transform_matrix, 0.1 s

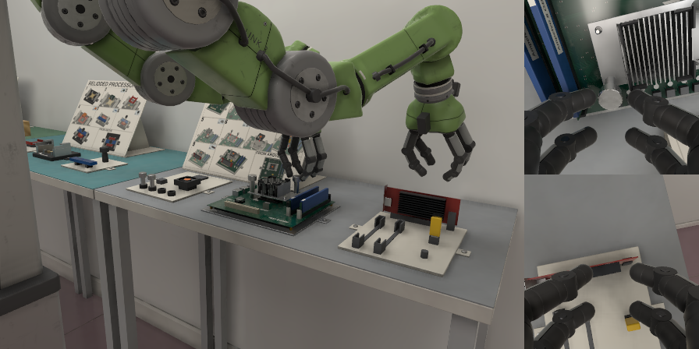R 569 -337 1020, 42 -7 -90, -17 -99 0, 30, tips 18 -23 147, 18 23 147, -18 23 147, -18 -23 147. L 581 -34 960, 7 -2 -100, 25 97 0, 25, tips 19 20 147, 18 -21 147, -18 -20 146, -18 20 147. Base. Camera -232 -488 1192, 79 56 -25, 58 -82 1
right matrix: 0.892 -0.170 0.420 0.569 -0.154 -0.986 -0.071 -0.337 0.426 -0.001 -0.905 1.020; gripper: 0.030; thumb: 0.018 -0.023 0.147; index: 0.018 0.023 0.147; middle: -0.018 0.023 0.147; ring: -0.018 -0.023 0.147
left matrix: -0.967 0.246 0.069 0.581 0.245 0.969 -0.021 -0.034 -0.072 -0.003 -0.997 0.960; gripper: 0.025; thumb: 0.019 0.020 0.147; index: 0.018 -0.021 0.147; middle: -0.018 -0.020 0.146; ring: -0.018 0.020 0.147
base: 0.000 0.000 0.000

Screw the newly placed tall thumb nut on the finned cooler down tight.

right matrix: 0.892 -0.170 0.420 0.569 -0.153 -0.986 -0.072 -0.337 0.426 0.000 -0.905 1.020; thumb: 0.018 -0.023 0.146; index: 0.018 0.024 0.147; middle: -0.018 0.024 0.147; ring: -0.018 -0.024 0.147
left matrix: -0.960 -0.271 0.069 0.581 -0.271 0.962 0.018 -0.025 -0.071 -0.002 -0.997 0.959; gripper: 0.014; thumb: 0.019 0.015 0.147; index: 0.018 -0.015 0.147; middle: -0.018 -0.016 0.147; ring: -0.018 0.016 0.147
